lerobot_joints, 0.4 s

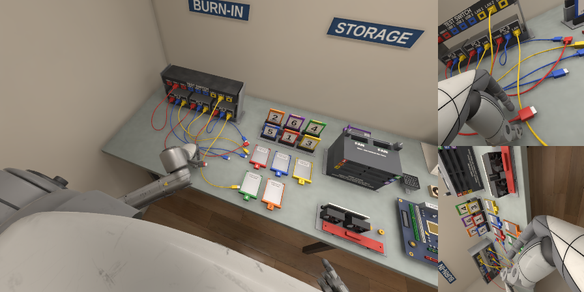R joints -62 18 4 143 95 -39 74, 229 -223 199, 62 71 32, 49 -4 -87, 9, tips 16 33 135, 16 68 135, 7 47 80, -11 44 71. L joints -7 35 -34 116 -5 -64 66, 469 277 21, 4 -14 -99, -96 -29 0, 15, tips 15 -28 134, 16 -72 136, 7 -47 80, -10 -43 71. Torso joints 902. Base. Head 22 55. Camera 117 28 746, 53 21 -82, 38 -93 0
{"right_j1.pos": -61.9, "right_j2.pos": 17.5, "right_j3.pos": 3.7, "right_j4.pos": 143.1, "right_j5.pos": 95.2, "right_j6.pos": -39.1, "right_j7.pos": 74.4, "right_grip.pos": 8, "right_thumb_x.pos": 15.6, "right_thumb_y.pos": 32.6, "right_thumb_z.pos": 134.5, "right_index_x.pos": 16.4, "right_index_y.pos": 68.2, "right_index_z.pos": 135.3, "right_middle_x.pos": 7.2, "right_middle_y.pos": 46.7, "right_middle_z.pos": 80.1, "right_ring_x.pos": -10.7, "right_ring_y.pos": 43.8, "right_ring_z.pos": 70.9, "left_j1.pos": -6.5, "left_j2.pos": 34.5, "left_j3.pos": -33.6, "left_j4.pos": 115.8, "left_j5.pos": -4.8, "left_j6.pos": -64.1, "left_j7.pos": 65.9, "left_grip.pos": 14, "left_thumb_x.pos": 15.0, "left_thumb_y.pos": -28.5, "left_thumb_z.pos": 133.9, "left_index_x.pos": 16.5, "left_index_y.pos": -72.3, "left_index_z.pos": 135.5, "left_middle_x.pos": 7.0, "left_middle_y.pos": -47.0, "left_middle_z.pos": 79.7, "left_ring_x.pos": -10.4, "left_ring_y.pos": -43.5, "left_ring_z.pos": 70.9, "t1.pos": 901.8, "forward.pos": 0.0, "left.pos": 0.0, "turn_left.pos": 0.0, "pan.pos": 22.0, "tilt.pos": 54.9}

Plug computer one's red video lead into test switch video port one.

{"right_j1.pos": -61.9, "right_j2.pos": 17.5, "right_j3.pos": 3.6, "right_j4.pos": 143.1, "right_j5.pos": 95.2, "right_j6.pos": -39.1, "right_j7.pos": 74.3, "right_grip.pos": 8, "right_thumb_x.pos": 15.4, "right_thumb_y.pos": 32.4, "right_thumb_z.pos": 133.9, "right_index_x.pos": 16.4, "right_index_y.pos": 68.0, "right_index_z.pos": 135.3, "right_middle_x.pos": 7.1, "right_middle_y.pos": 46.8, "right_middle_z.pos": 80.2, "right_ring_x.pos": -10.7, "right_ring_y.pos": 43.9, "right_ring_z.pos": 70.6, "left_j1.pos": -5.0, "left_j2.pos": 32.0, "left_j3.pos": -35.4, "left_j4.pos": 113.8, "left_j5.pos": -9.5, "left_j6.pos": -69.3, "left_j7.pos": 66.2, "left_grip.pos": 4, "left_thumb_x.pos": 15.9, "left_thumb_y.pos": -38.7, "left_thumb_z.pos": 132.0, "left_index_x.pos": 18.0, "left_index_y.pos": -61.4, "left_index_z.pos": 133.0, "left_middle_x.pos": 7.1, "left_middle_y.pos": -46.9, "left_middle_z.pos": 77.7, "left_ring_x.pos": -11.3, "left_ring_y.pos": -43.5, "left_ring_z.pos": 70.0, "t1.pos": 901.9, "forward.pos": 0.0, "left.pos": 0.0, "turn_left.pos": 0.0, "pan.pos": 22.0, "tilt.pos": 54.9}
